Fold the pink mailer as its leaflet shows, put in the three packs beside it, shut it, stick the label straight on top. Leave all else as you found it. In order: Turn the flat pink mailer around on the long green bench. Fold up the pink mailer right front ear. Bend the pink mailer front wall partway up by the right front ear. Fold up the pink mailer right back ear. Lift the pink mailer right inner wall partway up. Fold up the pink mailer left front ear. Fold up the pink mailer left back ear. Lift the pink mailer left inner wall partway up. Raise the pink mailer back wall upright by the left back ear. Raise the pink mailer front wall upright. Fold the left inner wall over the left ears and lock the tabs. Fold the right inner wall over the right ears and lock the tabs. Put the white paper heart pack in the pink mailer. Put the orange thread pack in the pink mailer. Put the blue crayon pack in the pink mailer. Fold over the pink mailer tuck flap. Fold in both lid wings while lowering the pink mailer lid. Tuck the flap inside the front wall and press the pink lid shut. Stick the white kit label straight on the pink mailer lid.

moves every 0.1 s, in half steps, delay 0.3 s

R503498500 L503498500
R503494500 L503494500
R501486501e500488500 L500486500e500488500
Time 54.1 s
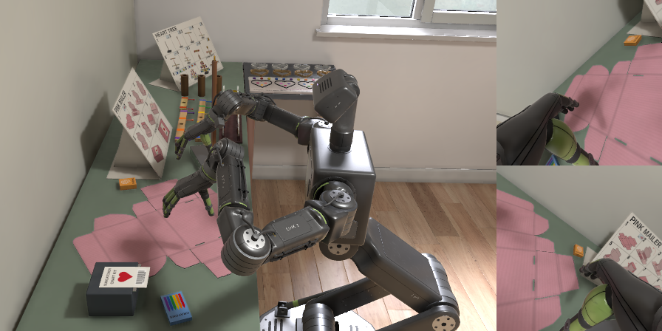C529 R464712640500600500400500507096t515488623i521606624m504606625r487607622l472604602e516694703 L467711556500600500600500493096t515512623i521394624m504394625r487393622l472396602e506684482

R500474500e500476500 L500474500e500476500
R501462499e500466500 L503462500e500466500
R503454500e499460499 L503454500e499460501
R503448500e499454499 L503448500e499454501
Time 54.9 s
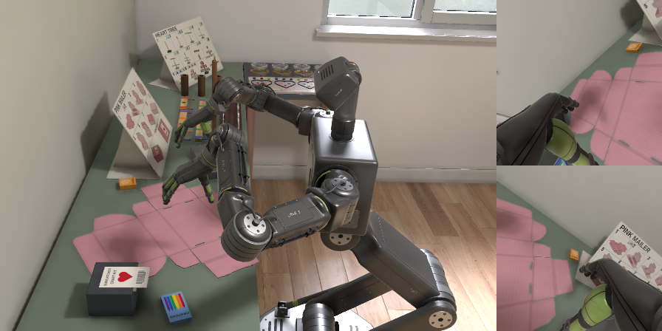C529 R464699639500600500400500507096t515488623i521606624m504606625r487607622l472604602e516681703 L467697556500600501600500493096t515512623i521394624m504394625r487393622l472396602e506672483

R503458500e500460500 L503458500e500460500
R503462500e500462500 L503462500e500462500
R501460501e500462500 L501460501e499460501
R501456501e500458500 L501458501e500458500
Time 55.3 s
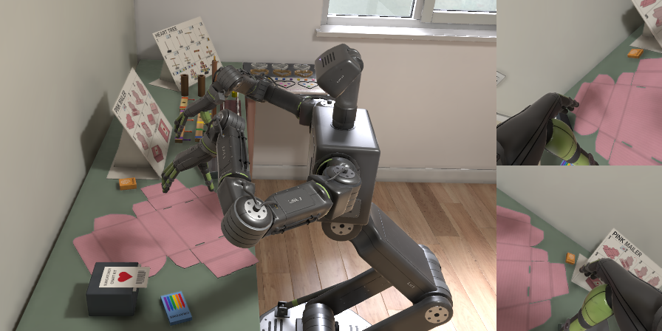C529 R464690639500600500400500507096t515488623i521606624m504606625r487607622l472604602e516673703 L467689556500600500600500493096t515512623i521394624m504394625r487393622l472396602e506663483

R503458500e500460500 L501460499e500462500
R503458500e500460500 L501458499e500462500
R501458499e500460500 L503458500e500460500
R501460499e500462500 L503458500e500460500
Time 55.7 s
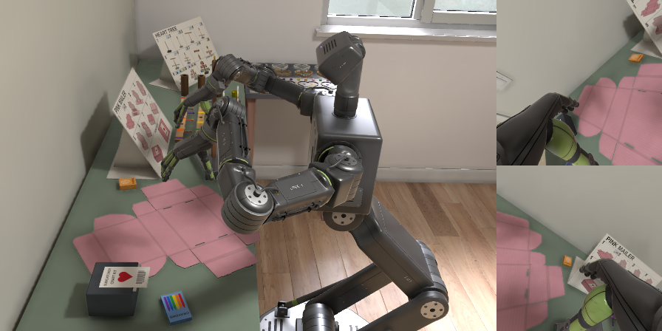C529 R464682640500600500400500507096t515488623i521606624m504606625r487607622l472604602e516664703 L467680556500600500600500493096t515512623i521394624m504394625r487393622l472396602e506655483

R503458500e500462500 L503458500e500462500
R503462500e500466500 L503462500e500466500
R503468500e500470500 L503468500e500470500
R503470500e500472500 L503470500e499470501
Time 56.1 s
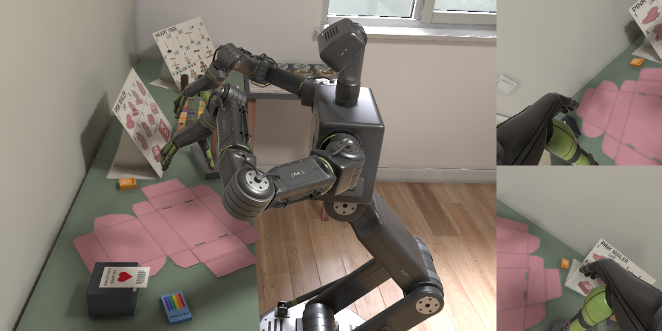C529 R464672640500600500400500507096t515488623i521606624m504606625r487607622l472604602e516655703 L467670556500600501600500493096t515512623i521394624m504394625r487393622l472396602e506646482

R503478500e501474501 L503478500e500474497
R500490500e501484501
L501498499
R503498500
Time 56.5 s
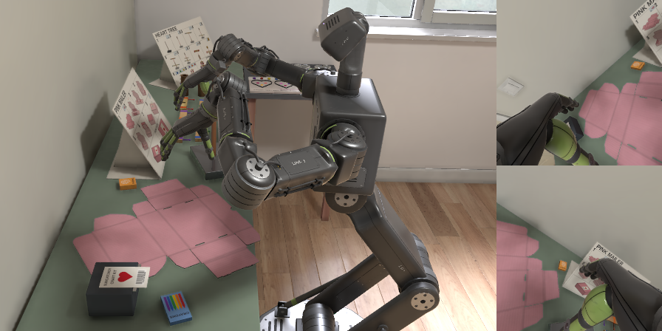C529 R464667639500600500400500507096t515488623i521606624m504606625r487607622l472604602e516649703 L468665556500600500600500493096t515512623i521394624m504394625r487393622l472396602e506639482

hold
R503494500
B499501500
B493505498
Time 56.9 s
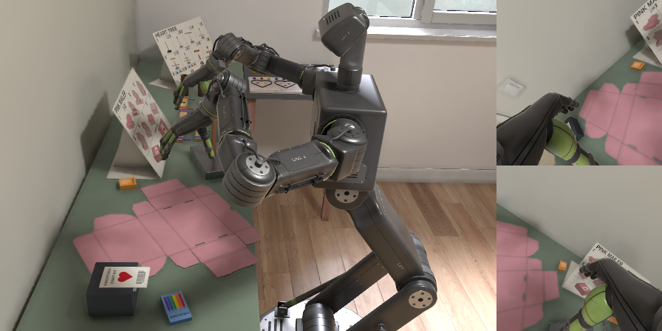C529 R464667639500600500400500507096t515488623i521606624m504606625r487607622l472604602e516648703 L467666556500600500600500493096t515512623i521394624m504394625r487393622l472396602e506639482

B481513495
B469522492
B459529490
B455532488
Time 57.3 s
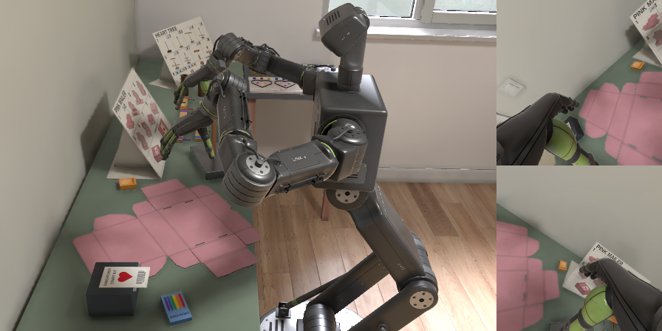C529 R466668639501600499400501508096t515488623i521606624m504606625r487607622l472604602e520648701 L469666556501600500600499492096t515512623i521394624m504394625r487393622l472396602e509639480

B456532488
B462528490
B472520493
B485510496
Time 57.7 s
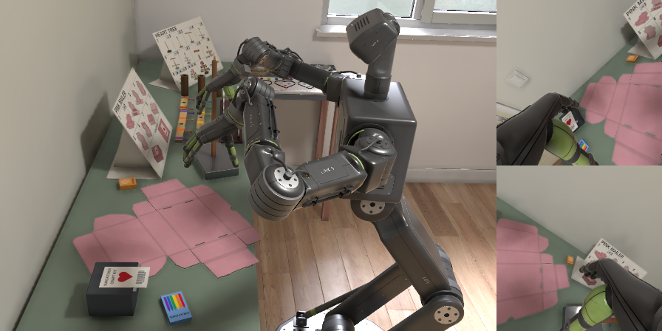C529 R488666626499600500401499511096t515488623i521606624m504606625r487607622l472604602e541648688 L488665543500600501599500489096t515512623i521394624m504394625r487393622l472396602e523639468

hold
hold
hold
hold
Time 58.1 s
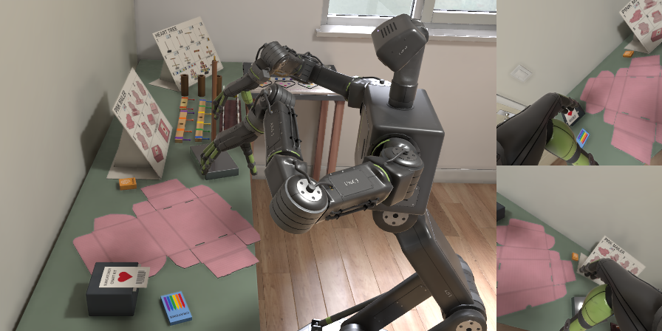C529 R496667621500600500401500513096t515488623i521606624m504606625r487607622l472604602e551648683 L494665538500600501599500488096t515512623i521394624m504394625r487393622l472396602e528639463

hold
hold
hold
hold
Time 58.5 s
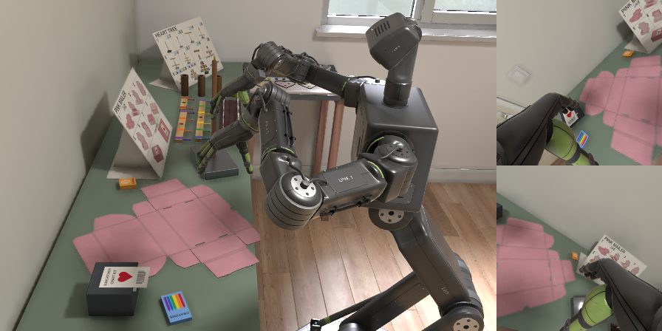C529 R494667622500600500401500513096t515488623i521606624m504606625r487607622l472604602e550648683 L493666539500600500599500488096t515512623i521394624m504394625r487393622l472396602e528639463

hold
hold
Rm500499500
Ri498500500m500485500r500492501l500499501
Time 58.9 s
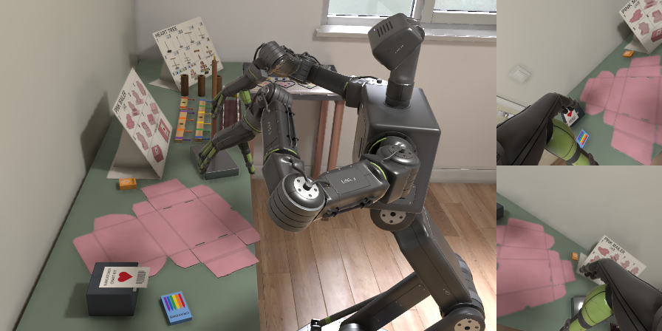C529 R495667622500600500401500513096t515488623i521606624m504606625r487607622l472604602e550648683 L493665539500600500599500488096t515512623i521394624m504394625r487393622l472396602e528639463

Ri496500500m500453485r500462496l502480507
Ri495500500m501444465r502437471l505448498
Rm502457453r502445450l507437472
Ri498500500m502481463r502472451l505457452
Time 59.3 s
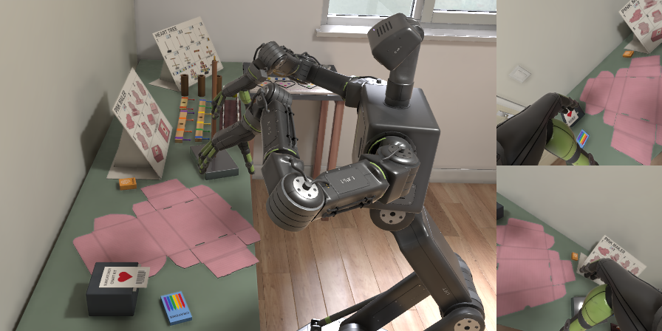C529 R495667622500600500401500513094t515488623i519606624m504587624r487594623l472600605e550648683 L494665539500600500599500488096t515512623i521394624m504394625r487393622l472396602e528639463

Rr501495472l503484462
Rl500501482
Rr500501497l500501495
Rr500500498l500501497e496512496
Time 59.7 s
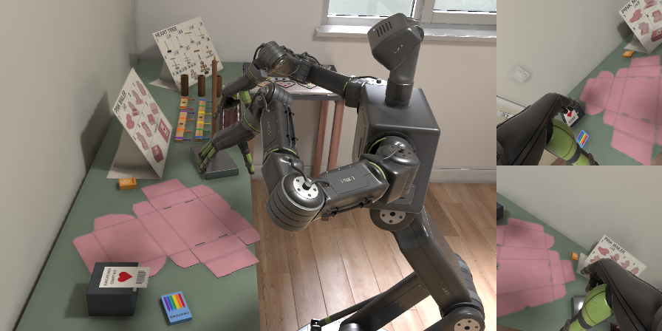C529 R495667622500600500401500513072t515488623i516605624m506544576r490540570l479538566e550648683 L493665539500600500599500488096t515512623i521394624m504394625r487393622l472396602e528639463

Re488528487
Re484542482
Re481550477
Re481552474
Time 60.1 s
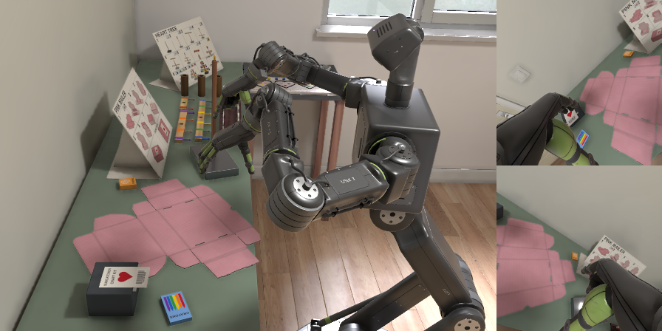C529 R495667622500600500401500513072t515488623i516605624m506543575r490540566l478539561e549651682 L493665539500600500599500488096t515512623i521394624m504394625r487393622l472396602e528639463

Re481550471
Re487534477
hold
hold
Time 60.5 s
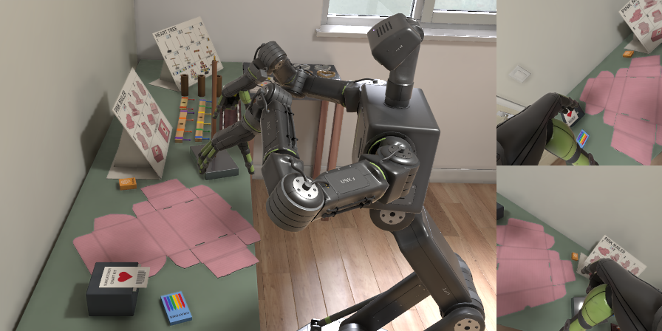C529 R495667622500600500401500513072t515488623i516605624m506543575r490540566l478539560e545662677 L493665539500600500599500488096t515512623i521394624m504394625r487393622l472396602e528639463

hold
hold
R487516507499494501500t500508502i499493502e515504516 L497512503501508501500t500492501i500507501m500508500r500508500l500506503
R470538515498486504500t500512501i499489501 L491528505503518503500t500495501i500503501m500501500r500506500l500504502
R455560523498478504500t500512501i500489501 L486546508503528503500t500479504i500511503m500508500r500508500l500505503
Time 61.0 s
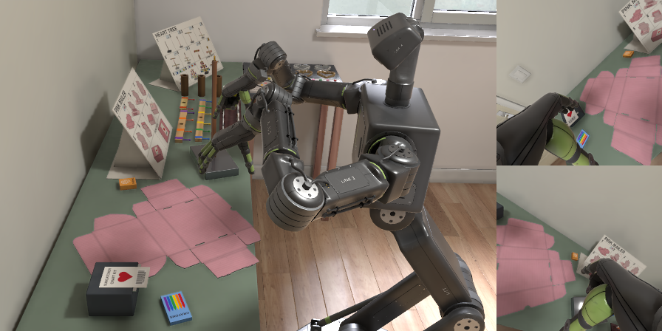C529 R495667622500600500401500513072t515488623i516605624m506543575r490540566l478539560e544663675 L493665539500600500599500488096t515512623i521394624m504394625r487393622l472396602e528639463

R444574528498474504500t500510498i500488496 L480556511504534504500t500494500i500505500r500505500l500504502
R437582529498472507500t500509493i500488489 L478560512504536504500i500504500m500505500r500505500
R437582529498470507500t500512487i501486483 L480560511505536506500t500504498m500504500l500502501
R438582530498470507500t500511484 L480560511505536506500t500501500m500501500l500501501
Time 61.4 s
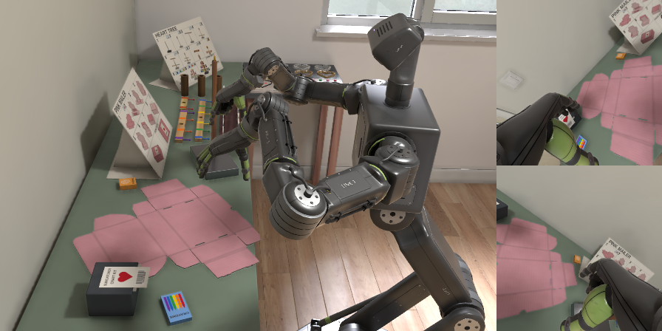C529 R487677626498600499400498500054t515500624i515594625m506543575r490540566l478539560e551669680 L491673540499600502596502472084t515500626i521402627m504400625r488401622l472401605e531646459

R438582530498472507500t500505491i501497493 L478562509505536506500t500482501i500509501m500507500
R438584528497472508500i499501500 L478560509505536506500t500501500i500502500m500502500
R438584528497472508500t500506499i500496500m500500498r500500499l501500498 L478560509505536506500t500493500i500503500m500502500e509522495
R443586526498472507500t500502499i499500500m500500499r501500500l501500499 L478560512504536504500t500510499i500497499m500498500
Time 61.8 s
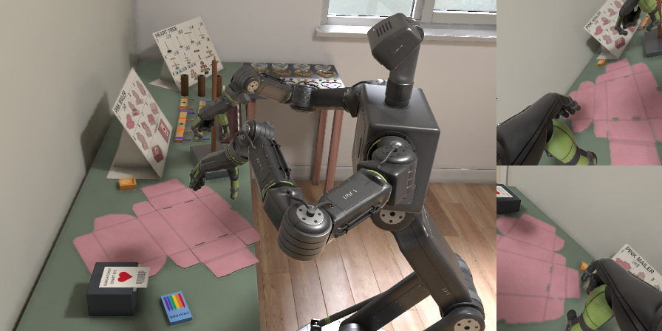C529 R473695632495600498402494479032t516514611i516578609m506543575r490540566l478539560e556677681 L486686543496600506585507448081t515500625i521404626m504404625r488405622l472404606e534654456

R450590522498474507500t500508498i501493497m500500498r500500499l500500498 L478560512504536504500
R455596520498476507500t500499498i500501499m500500501r500500501l500500501 L480562511505538506500
R463596516498478507500 L480562511505538506500
R474580510500484506500l500500501 L481562512505536506500
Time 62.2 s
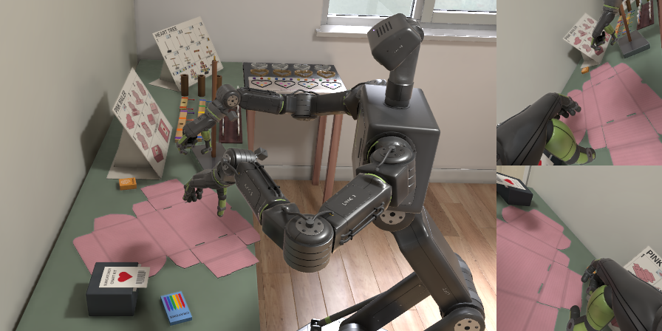C529 R460714638491599495409490459028t516517608i516576609m506543573r490540566l479539559e555683676 L480700546495599511567511427074t515496625i521407626m504406625r488405622l472406607e535659456

R484556507500490503500 L483564511505536506500
R494528503500494503500i500501500 L484568509505538506500
L486570508505538506500
R503498500 L489558505503530506500
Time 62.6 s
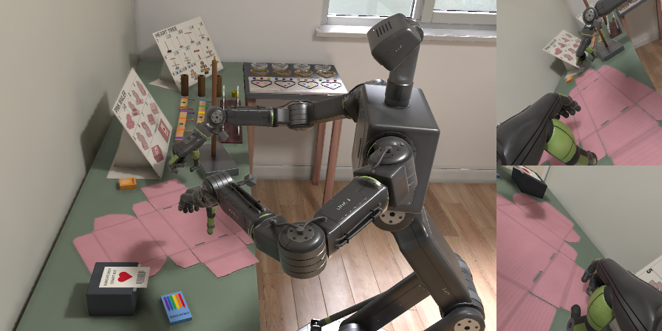C529 R452733642489599493416487447028t516517607i516577608m506543574r490540567l479539560e551688669 L476714548495599516545516412079t515500625i521406625m504406625r488405622l472406607e533667460

L491540505503522506500
L497520503
hold
hold
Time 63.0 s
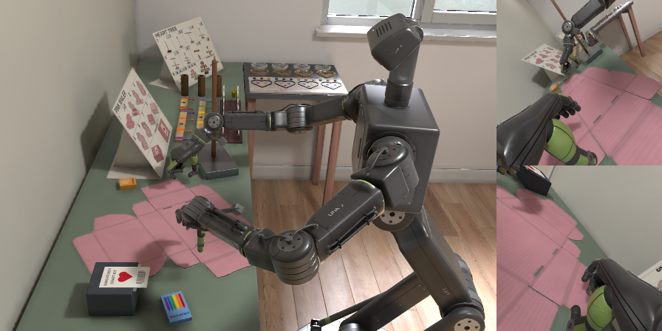C529 R452735642488599492417486446029t516517607i516577608m506543574r490540567l478539560e551688669 L472728550496598520522520405079t515500625i521406625m504406625r488405622l472406607e531676466

hold
hold
hold
R501494499
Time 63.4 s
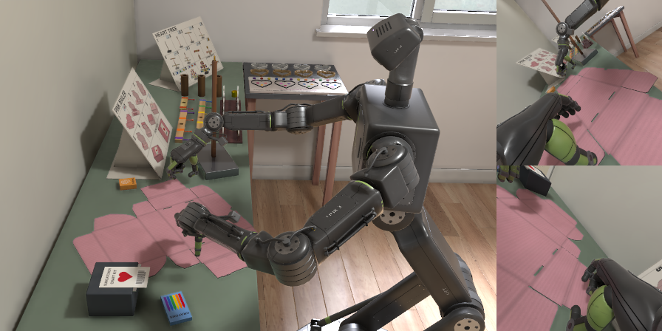C529 R452735642488599492417486446029t516517607i516577608m506543574r490540567l478539560e551688669 L472730550496598520519521404079t515500625i521406625m504406625r488405622l472406607e531676467

L503496500
R503496500
hold
L501498499
hold
Le503512506
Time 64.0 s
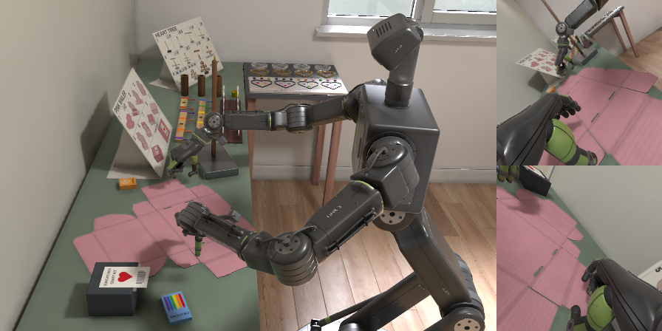C529 R452735642488599492417486446029t516517607i516577608m506543574r490540567l478539560e551688669 L472730550496598520519521404079t515500625i521406625m504406625r488405622l472406607e531676467

Le507528510
Le509538513
Le512544516
Le512542519
Le512542522
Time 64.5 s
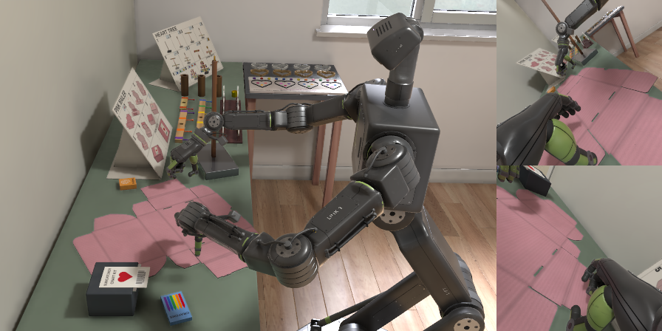C529 R452735642488599492417486446029t516517607i516577608m506543574r490540567l478539560e551688669 L472730550496598520519521404079t515500625i521406625m504406625r488405622l472406607e532681468

Le511542523
Le510542526
Le508530520
hold
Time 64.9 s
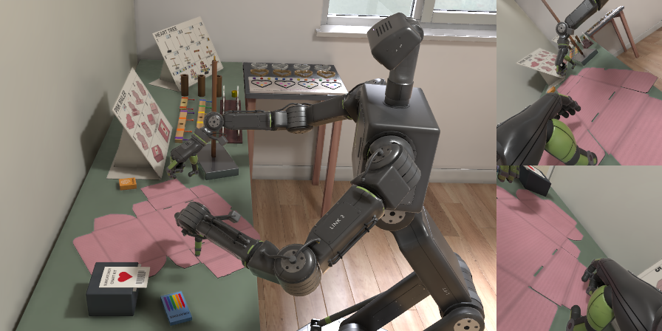C529 R452735642488599492417486446029t516517607i516577608m506543574r490540567l478539560e551688669 L472730550496598520519521404079t515500625i521406625m504406625r488405622l472406607e535690472

hold
hold
R501508501 L501508499
R501518501 L503520497
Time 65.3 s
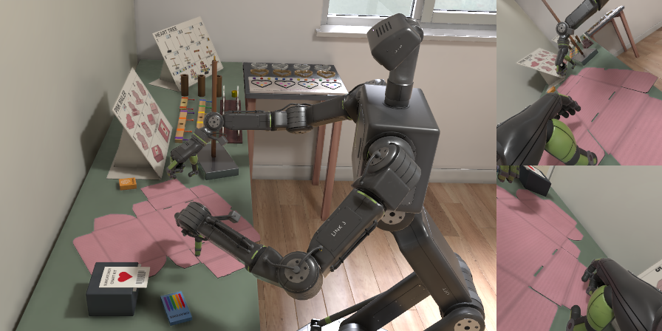C529 R452735642488599492417486446029t516517607i516577608m506543574r490540567l478539560e551688669 L472730550496598520519521404079t515500625i521406625m504406625r488405622l472406607e537694474

R501528501 L501530499
R501532501 L500534497
R501532501 L501532499
R501526501 L501528499
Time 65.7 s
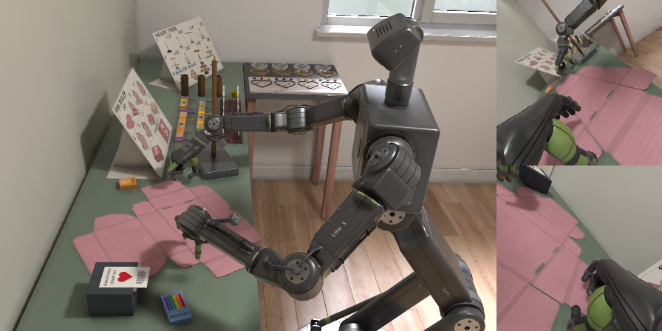C529 R451739643488599492417486446029t516517607i516577608m506543574r490540567l478539560e551690667 L472734550496598520519521404079t515500625i521406625m504406625r488405622l472406607e537695475

R503518500500500500500 L501520499
R503512500 L501514499
R501508499
hold
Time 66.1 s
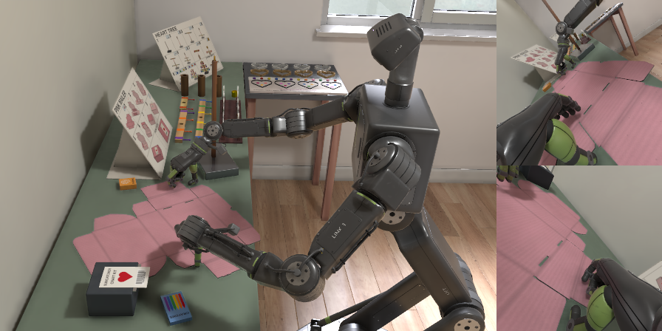C529 R451745643488599492417486446029t516517607i516577608m506543574r490540567l478539560e550691665 L472740549496598520519521404080t515501625i521406625m504406625r488405622l472406607e538697476

Rt501499500
hold
L503510500
R502506493 L504508504
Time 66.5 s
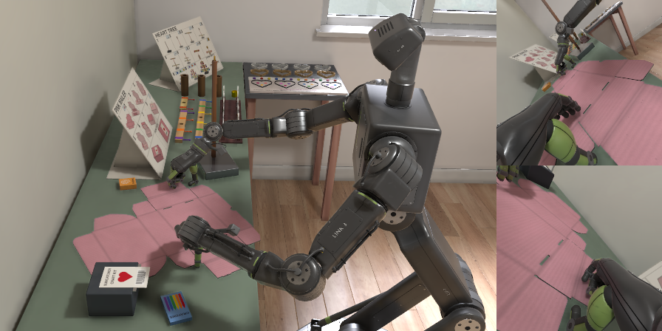C529 R451745643488599493417486446029t516517607i516577608m506543574r490540567l478539560e550691664 L472740549496598520519520404079t515501625i521406625m504406625r488405622l472406607e538697476

R500504486 L508506509t499500499
R501504480e497498497 L508506512503502500500
R501502480 L508504512
R510502488 L504504507t502496501
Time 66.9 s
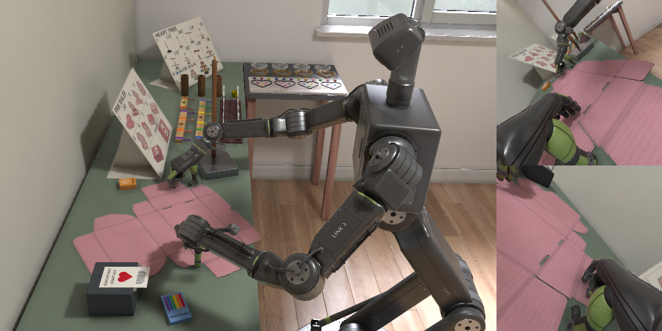C529 R451745642488599493417486446029t515517607i516577608m506543574r490540567l478539560e549691664 L472740550496598519519519404082t514503624i521406625m504406625r488405622l472406607e538697477

R522502491499498501500 L497504500503502500500t502496501
R534502495499496499500 L490504495503504500500
R543502496499494499500t502499501 L486504491503506500500t500495501
R546502490500492500500 L481504488503506500500
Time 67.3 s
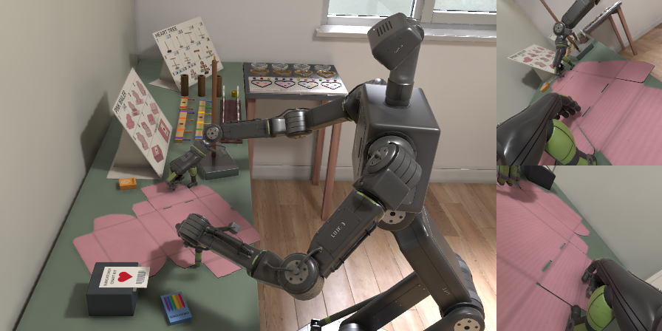C529 R452745639488599493418486445029t515517607i516577608m506543574r490540567l478539560e551691665 L472740551496598519518520404082t515503624i521406625m504406625r488405622l472406607e537697478

R544502486500492500500 L478504485503506500500t496496501
R543502482500494500500 L477504481501508501500t495497500
R540502479499494499500t502499500 L477504481501508501500t494498500
R533502477 L481504485
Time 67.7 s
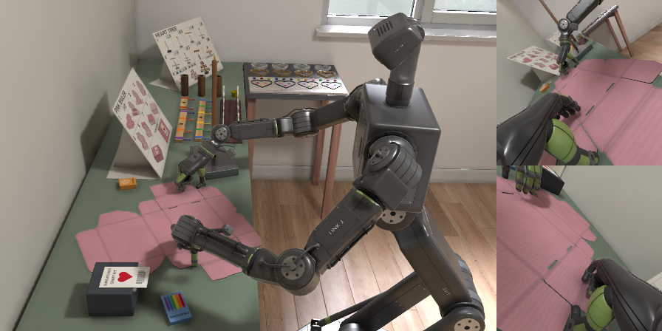C529 R461745638489599492421486441029t515517607i516577608m506543574r490540567l478539560e557693671 L468740549498598520515520403079t519500625i521406625m504406625r488405622l472406607e534696480

R525502482500496500500t502499500 L488504490503504500500t494500500
R516502488 L495504494
hold
L500504497t496500500
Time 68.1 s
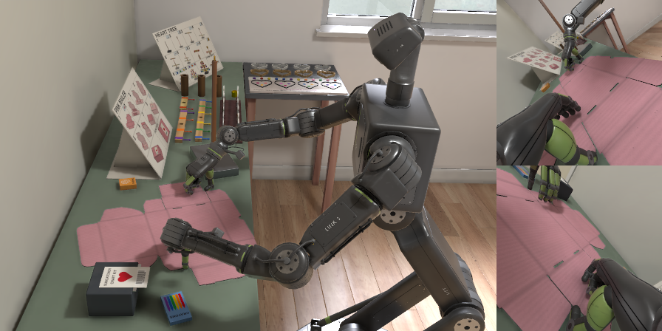C529 R467745634489599492423486438030t516516607i516577608m506543574r490540567l478539560e562694674 L464740546498598520511520403078t516499625i521406625m504406625r488405622l472406607e531694483

hold
R504502496
R510502493499498499500 L504504499501500501500t497500499
R519502491500494500500 L506506497
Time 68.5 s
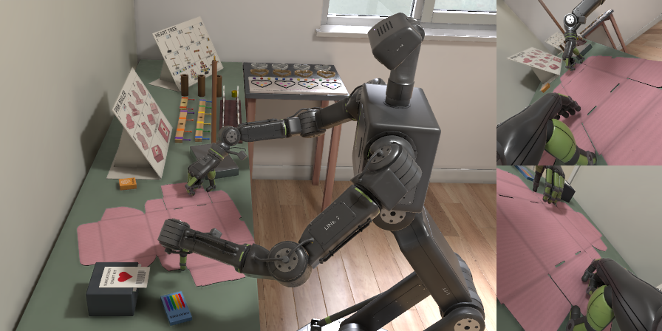C529 R468745634489599492423486438030t516516607i516577608m506543574r490540567l478539560e562694674 L463740546499598520510520403079t514500625i521406625m504406625r488405622l472406607e531694483

R533502486499494501500 L503506492t499500499
R542502480499494501500t502500500 L500504489501502501500
R547502480499492499500 L503504489t500501500
R549502485499490499500 L507504493503502500500
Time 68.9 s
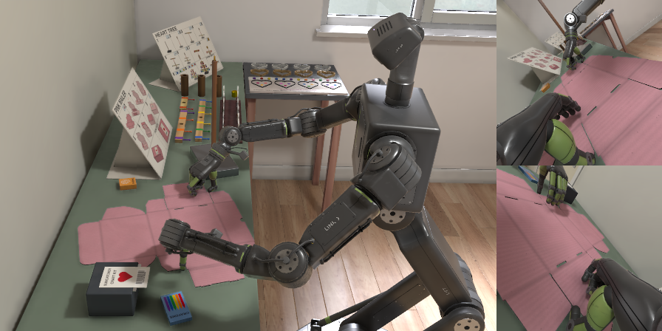C529 R472745632489599491425486435030t516516607i516577608m506543574r490540567l478539560e564695675 L463740545498598520510520403078t513499624i521406625m504406625r488405622l472406607e532694482

R549502485500490500500 L510504496t501502501
R550502486500492500500 L510504496t503502501
R550502486499492499500 L507504499501502499500t504502501
R549502487499494499500 L503506500501504499500t505501500
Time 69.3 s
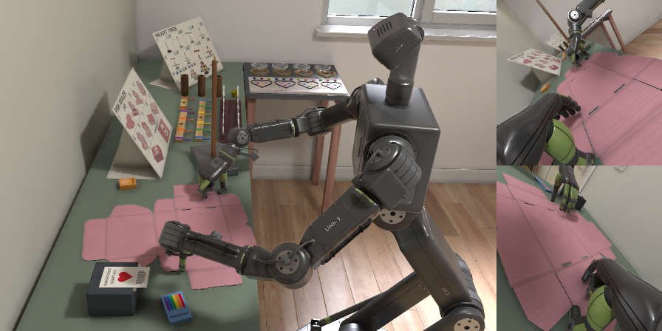C529 R480745629490599490429486431029t516516607i516577608m506543574r490540567l478539560e570695679 L464740544498598520509520403079t511500624i521406625m504406625r488405622l472406607e532694482

R549502487500494500500e526492519 L500506503501504499500t506501500
R547502486 L497506506501506499500t506501500
R546502485 L493506507501508499500
R546502485499498499500 L487504509503510500500t504499501
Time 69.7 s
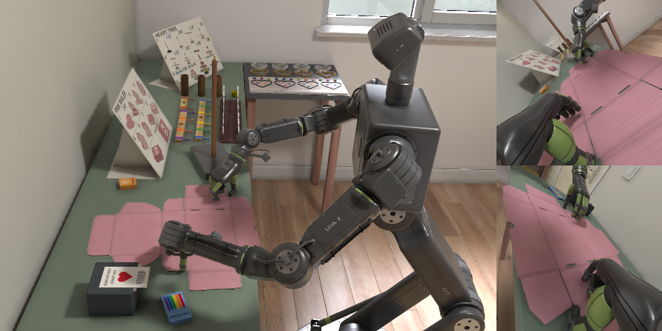C529 R490745626490599490433486427029t516517607i516577608m506543574r490540567l478539560e576694683 L464740544498598520507520402080t513502624i521406625m504406625r488405622l472406607e531694482

R546500482499500499500 L481504512503510500500t501497501
R543500479 L477504513501512501500t498496501
R533500480500502500500 L481506512501510501500t497495501
R525500485t501500500 L487504509503508500500t496494500
